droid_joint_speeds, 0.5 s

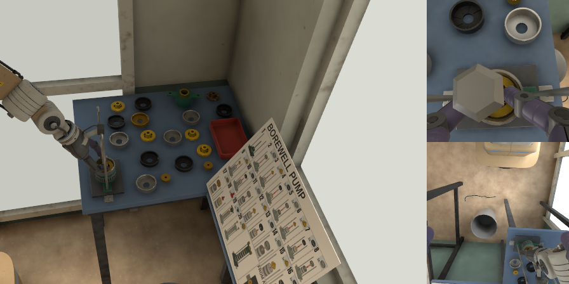R joints 168 -20 -146 63 -60 98 69, 339 -67 443, 0 0 -100, 0 100 0, 126, tips 0 -74 146, 0 74 147. L joints 102 -8 -127 51 -50 3 -115, 615 85 74, 50 -2 -86, -4 -100 0, 11, tips 0 13 146, 0 -15 147. Torso joints 419. Base. Camera 584 -719 1080, 27 61 -75, 95 -28 11

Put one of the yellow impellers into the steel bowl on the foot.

[0.00, 0.00, 0.00, 0.00, 0.00, 0.00, 0.00, 0.00, 0.000, 0.000, 0.000, 0.000, 0.000, 0.000, 0.01, 0.02, 0.00, 0.02, 0.01, 0.00, -0.01, 0.85, 0.000, 0.018, 0.004, 0.000, -0.024, 0.006, 0.000, 0.000, 0.000, 0.000]
